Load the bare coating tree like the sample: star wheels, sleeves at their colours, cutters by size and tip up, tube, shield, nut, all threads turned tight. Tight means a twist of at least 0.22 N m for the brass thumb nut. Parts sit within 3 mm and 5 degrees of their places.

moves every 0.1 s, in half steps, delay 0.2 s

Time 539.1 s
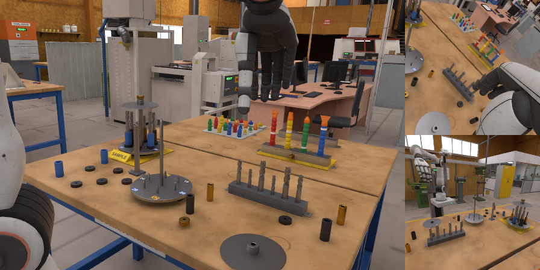C516 R528529419501600500532499595137t521485675i530648677m506649678r482650673l460647646e426482352

hold
B504502500
B513508500
B525517500
B536525500
R497500507 B544530500
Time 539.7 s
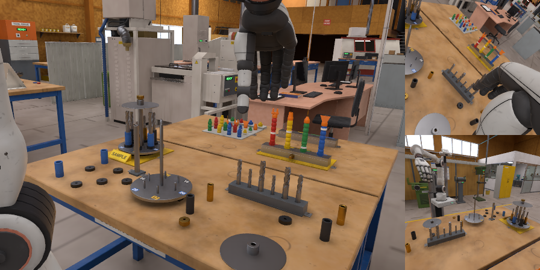C516 R528529422501600501532499595137t521484675i530648677m506649678r482650673l460647646e425482354

B547532500
B548532500
B545529500
B539525500
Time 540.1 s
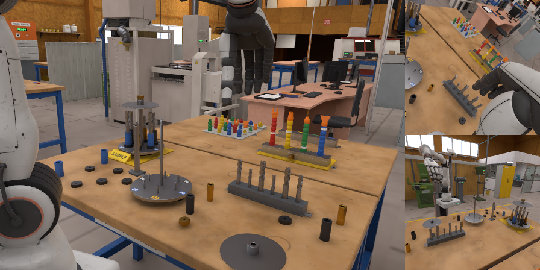C516 R521529446501600500532499595137t521484675i530648677m506649678r482650673l460647646e419482375

B529519500
B518512500
hold
hold
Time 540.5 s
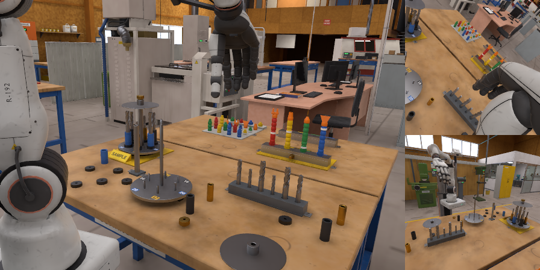C516 R517529464501600500532500595137t521484675i530648677m506649678r482650673l460647646e414482395

hold
hold
hold
hold
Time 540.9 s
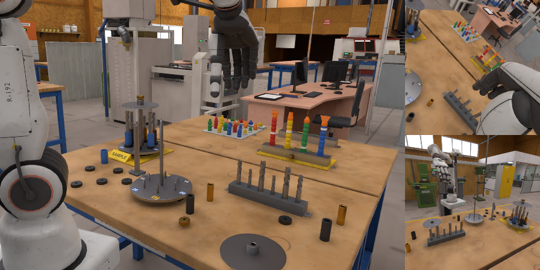C516 R517529464501600500532499595137t521484675i530648677m506649678r482650673l460647646e414482397

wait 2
Ri499500500m500496500
Ri497500500m500472496r500482502l500495503
Ri494500500m501433475r500445491l503462510
Ri493500499m502424442r502415454l509421491
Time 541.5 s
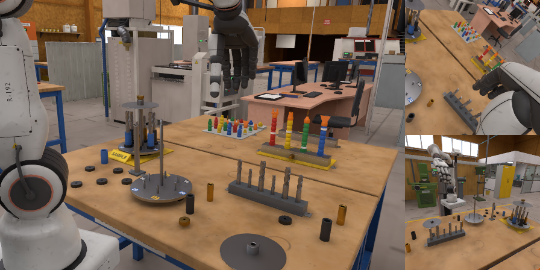C516 R517529464501600500532500595137t521484675i530648677m506649678r482650673l460647646e414482397

Rm503449437r504432429l510418449
Rm502482458r502471440l505453434
Rr501495473l500492456
Rm500500495l500504485
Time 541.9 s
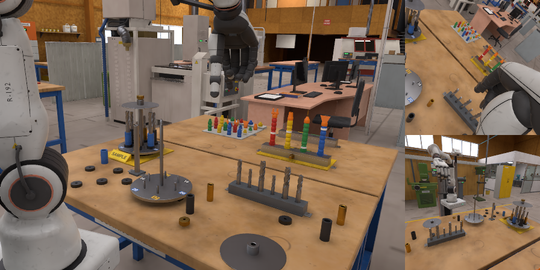C516 R517529464501600500532500595102t521484675i523645677m507569634r484571643l467581647e414482397

Rt500501500i500501500r501500494l501501493
R506510502500504500500t500506501i500495500
R516522505500512500500t500511501i500490500
R532548508500524500500t500515501i500488500
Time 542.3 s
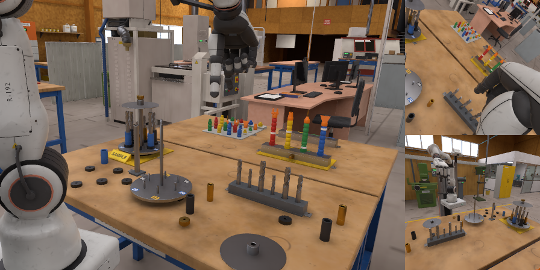C516 R517529464501600500532499595097t522485675i522643678m509562606r486556598l469556588e414482397

R547574512500536500500t500513501i500489500
R554594515500542500500t500512500i500488500
R559602516500546497500t500512500i500489500
R557604515501546496500t500510500i500489500
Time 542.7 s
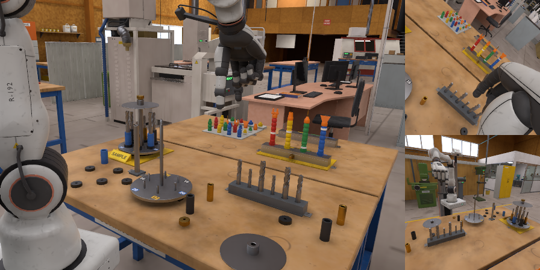C516 R522537465500600500544500590077t522499677i522631678m509562606r486557594l470555585e416481397

R557606515501546496500t499510500i499488494
R560606515498546496500t500509498i500488488
R560604515499544494500t500509494i501489480
R558604513501540496500t500509489i500497491
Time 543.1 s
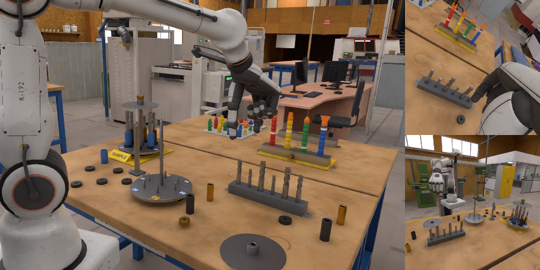C516 R534559469499600500572501570056t522513677i522616678m509562606r486557594l470555585e423481400

R560606512501538496500t501509484i501497491
R559606509499534494500t500504491i501498496
R559606506499530494500t501505489
R560608505500528497500t499503499i500498500m500500499r500500499
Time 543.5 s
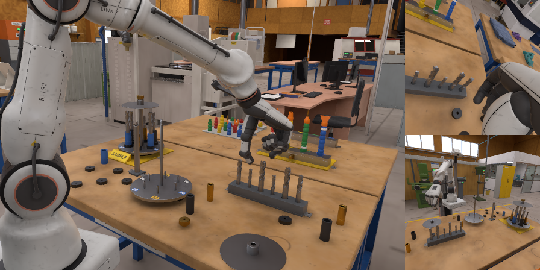C516 R549585472498600500591502540034t522527665i522603660m509562606r486557594l470555585e437484408

R557606505500528497500t500499500i499500500m500499500
R552606506499528494500t500500501i500499500m500499500
R548606508499526494500t501501496i500501500
R536586506501522496500
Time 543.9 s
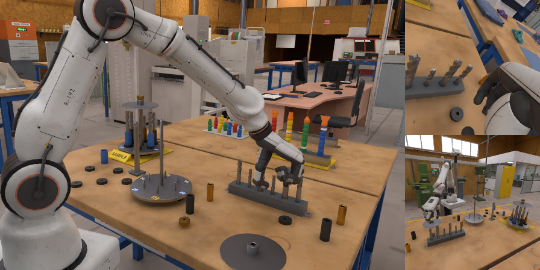C516 R561606473498600500597502522029t522531658i523600657m509562605r486557594l470555584e454491418

R523560503501516496500m500501500
R512530502
R503510500498504496500
R501498498500502497500
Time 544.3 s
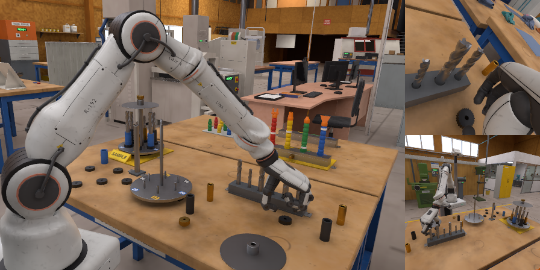C516 R570628475499600501600501503028t523532655i523601657m509561605r486557594l470555584e467501427

hold
hold
hold
hold
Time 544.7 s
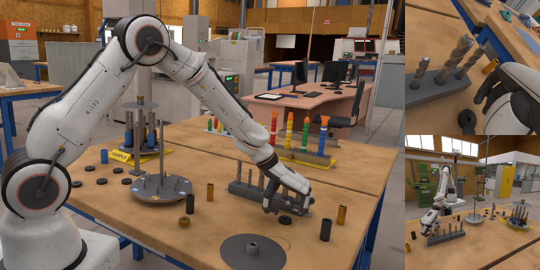C516 R571630475500600500600500502029t523532655i523601657m509562605r486557594l470555584e468502428

hold
R497496498
hold
hold
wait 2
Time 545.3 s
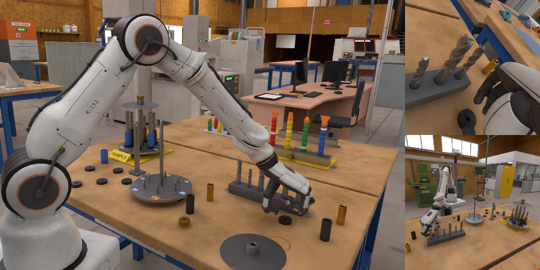C516 R571630475500600500600500502029t523532655i523601657m509562605r486557594l470555584e467501427

R495502496
R497506495
R497508495
R498508496
R497510498
R498510499
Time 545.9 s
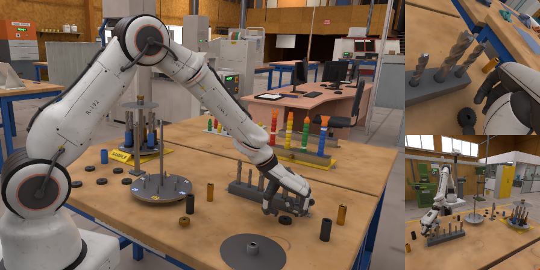C516 R571631474500600500600500502029t523532655i523601657m509562605r486557594l470555584e468502427

R498508499
R498508499
R498508499
R498508499
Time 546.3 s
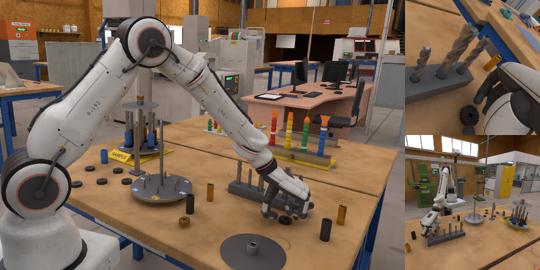C516 R571634474500600500600500502029t523532655i523601657m509562605r486557594l470555584e469503428

R498508499
R498508499
hold
R497496500
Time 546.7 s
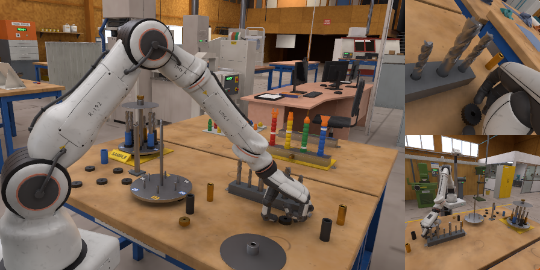C516 R571636474500600500600500502029t523532655i523601656m509562605r486557594l470555584e470504429

hold
R498498499
hold
hold
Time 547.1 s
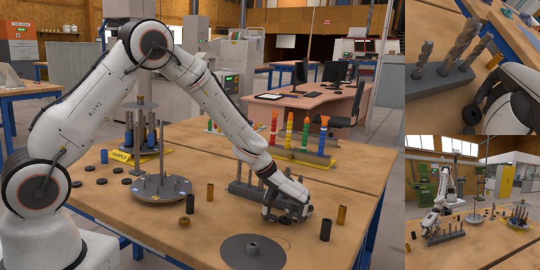C516 R571636474500600500600500502029t523532655i523601656m509562605r486557594l470555584e470504429

hold
Rt501504500i501495500
hold
Ri501495500
Rt500505500i500495500
Rt500504500i500495500
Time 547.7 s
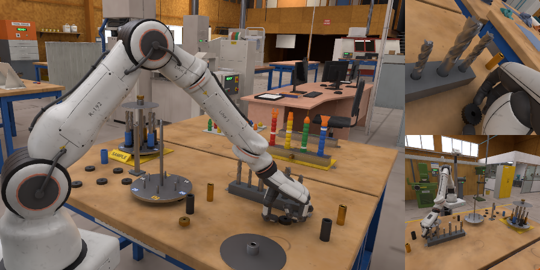C516 R571636474500600500600500502025t523534655i524598656m509562605r486557594l470555584e470504429

Rt500499500i500499500
Rt501502498i501496498m500500499r499500499l500501499
Rt501507497i501492497m500499495r500500496l501501496
Rt501511496i502490496r500500496
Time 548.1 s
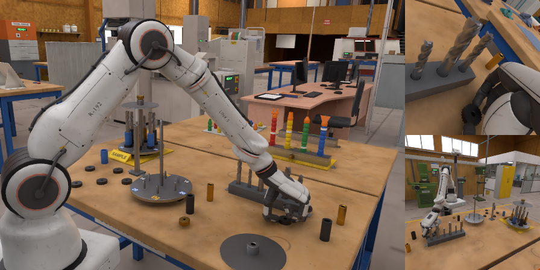C516 R571636474500600500600500502020t523537655i524595657m509562605r486557594l470555584e470504429

Rm500500495r500500496l501501496
Rt501512496i501490496m500500495r500500496l501501497
Rt501511497i501489496r500500496l501501497
Rm500500496r500501496l500501497
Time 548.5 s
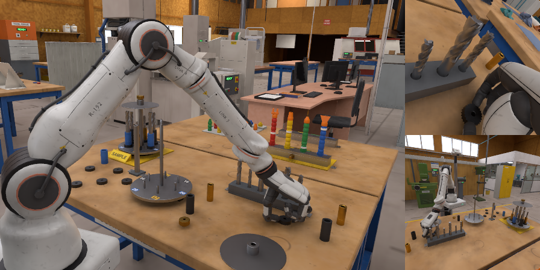C516 R571636474500600500600500502018t524538654i525593656m509562599r486557589l470557580e470504429

Rm501500496r500501496l500501497
R496488499500498500500
R496472499t502511496m500501496r499501496l500501497
R490452500500490500500
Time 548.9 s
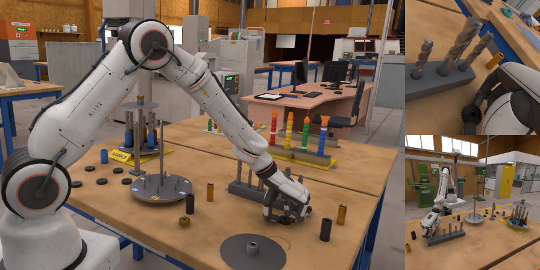C516 R571636474500600500600500502018t523538655i524592656m509562594r486558584l470558576e470504429

R477430500500480500500
R455418502500472500500m500502498r500502498l500501499
R428416509500466500500
R408424522500462503500
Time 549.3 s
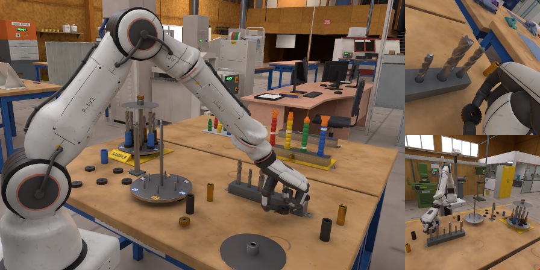C516 R567624474500600500599500512018t524538654i524593656m509563590r486558581l469559573e465499425

R398430534500460503500
R397438548500456503500
R403446566500454503500
R412456581502454504500
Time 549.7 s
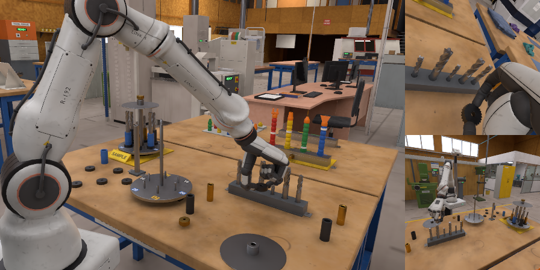C516 R548608480501600500592499540019t524538654i524592656m509564589r486560580l469560572e448488417

R412470591501452506500
R413484589502448504500
R410500584502448504500
R406512576502448504500
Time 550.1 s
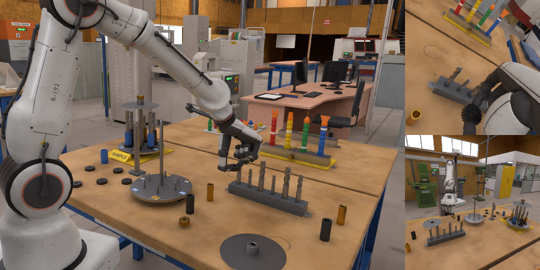C516 R529600497501600499572500569019t524538654i524593656m509564589r486560580l469560572e438485414

R406522566502446504500
R407528559505446504500
R412532552505448504500
R417534543502448504500
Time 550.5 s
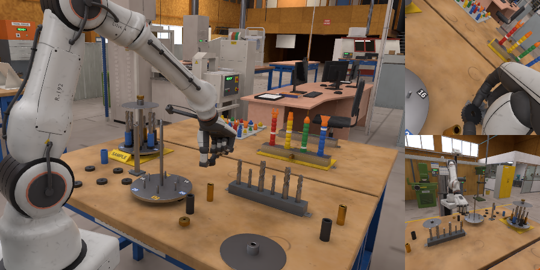C516 R510604513501600498539501592019t524538654i524593656m509564589r486560580l469560572e438485418

R426536535502446504500
R432538530503446505500
R442538525503448505500
R452536518502450504500
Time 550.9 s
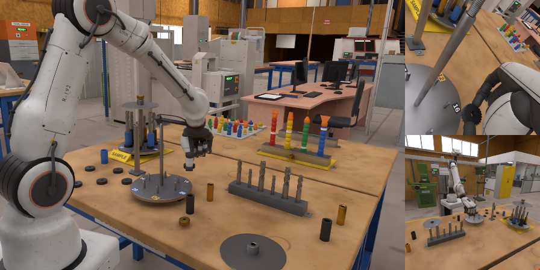C516 R493612522501600499500501600019t524538654i524593656m509564589r486560580l469560572e441488424

R468528511503460502500
R481518505502472504500
R490508500500486503500
hold
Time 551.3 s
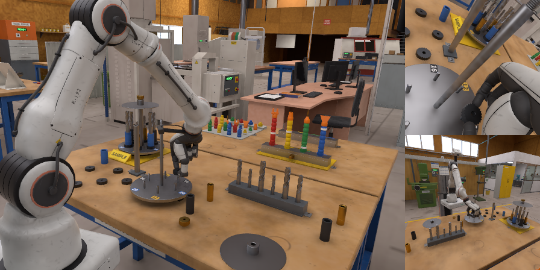C516 R484619526501600500467500594019t524538654i524593656m509564589r486560580l469560572e446492431

hold
hold
R500498500
R502498501
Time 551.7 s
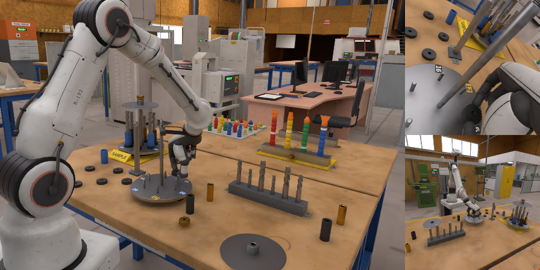C516 R483620526500600500464500593019t524538654i524593656m509564589r486560580l469560572e447493433

R500498503
R502500504
R502502501
R500504500
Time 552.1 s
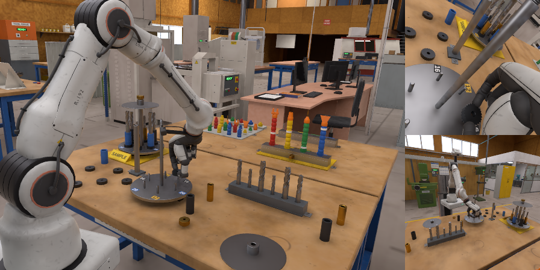C516 R484620527500600500464500593019t524538654i524593656m509564589r486560580l469560572e448494433

R498506499
R500508497
R500508497
R500506497
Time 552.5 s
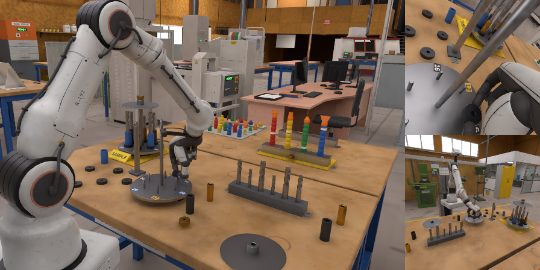C516 R484621527500600500464500593019t524538654i524593656m509564589r486560580l469560572e448494434

R498508499
R498508499
R500508497
R500508497
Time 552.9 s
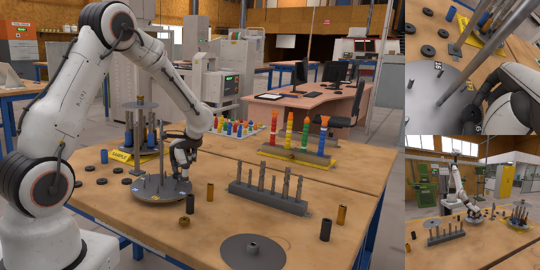C516 R484623527500600500464500593019t524538654i524593656m509564589r486560580l469560572e449495435

R500508497
R498508499
R498508499
R498508499
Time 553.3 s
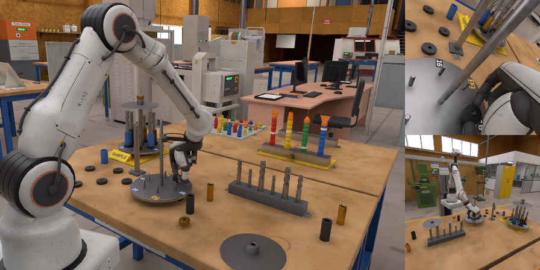C516 R484625527500600500464500593019t524538654i524593656m509564589r486560580l469560572e450496436

R500508497
R500508497
R498506499
R498502499
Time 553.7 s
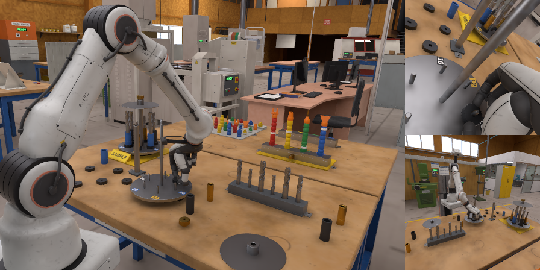C516 R484628527500600500464500593019t524538654i524593656m509564589r486560580l469560572e451497437

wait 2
Rt500506498i501494498
Rt500501500i500499500
R500496497t500499500i500501500
R500492497t500499500i500502500
R500478497t500498500i500502500
R498460499500502500500t500497500i500502500
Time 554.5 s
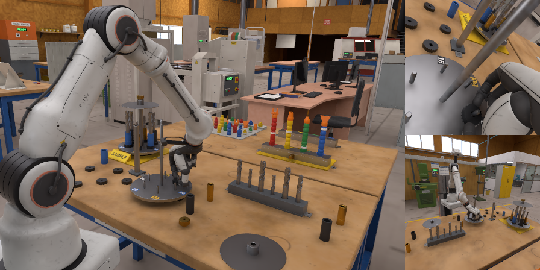C516 R484628527500600500464500593022t524537655i524594656m509564589r486560580l469560572e451497437

R498454499500506500500t500495500i499506500m500498505r500498503l500499502
R499454502500510500500t500497500m500499508r500498509l501497507
R499436507500522500500m500499508r500498508l500498504
R496414517500532500500m500500509l501498506
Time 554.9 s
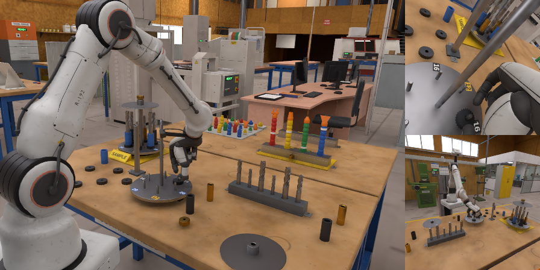C516 R484622527500600500466500594026t523534655i524597656m509564590r486559580l469560573e448494434

R489400540498536499500m500499508r500500503l500500504
R480402561498536499500m500499506r500500503
R463416575500530500500r500500503l500500502
R443426577501526498500r500500503l501500502
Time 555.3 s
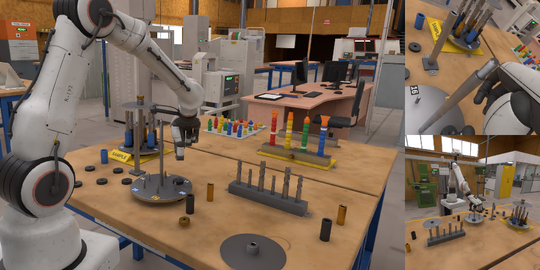C516 R482602534500600500490500599028t523532655i523601656m509562603r486557589l469557581e440489427

R420438564501522498500m500500501r500500503
R403446548501520498500l501499501
R388454534501518498500l500499501
R386464521501514498500l500499501
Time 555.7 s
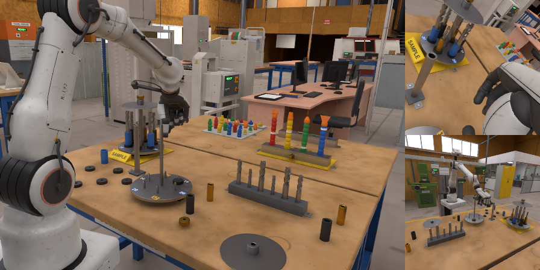C516 R468587549500600499509501600028t523532655i523601656m509562605r486557593l470557583e433487427

R383476514502512501500
R380486512502512501500
R379496511500512500500
R383510509500512500500
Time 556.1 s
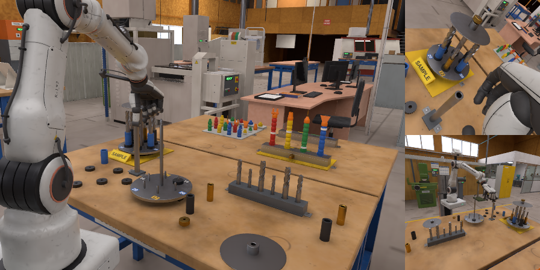C516 R443580554500600500520500598028t523532655i523601656m509562605r486557594l469556584e424485423

R393532512500516503500
R412556514500522503500
R437584518502530501500
R465602521502536501500
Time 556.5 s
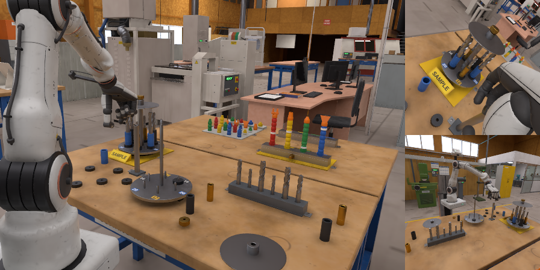C516 R418585557500600500531500595028t523532655i523601656m509562605r486557594l469556584e418485425

R488616521502540501500
R508618522500540500500
R522612520502538501500
R529606518503536500500
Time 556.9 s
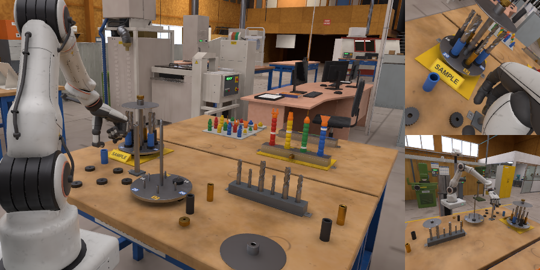C516 R411608562500600499556501583028t523532655i523601656m509562606r486557594l469556584e412492440

R528582513503528500500
R522554508501518498500
R514524501501510498500
hold
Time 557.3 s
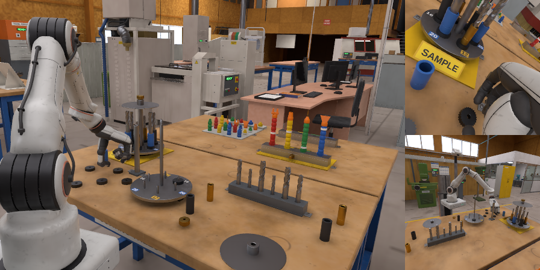C516 R416629566499600499574501568028t523532655i523601656m509562606r486557594l469556584e409503456

hold
hold
hold
hold
hold
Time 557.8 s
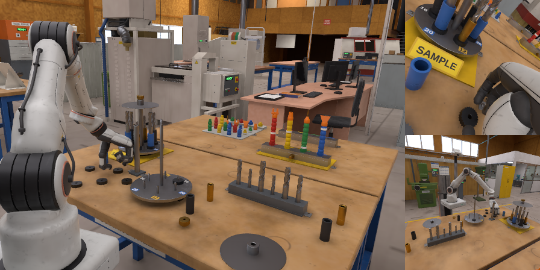C516 R417631566500600500575500566028t523532655i523601656m509562606r486557594l469556584e409505458

R504498498
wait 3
R502500497
R501504496
R501508496
R502508497
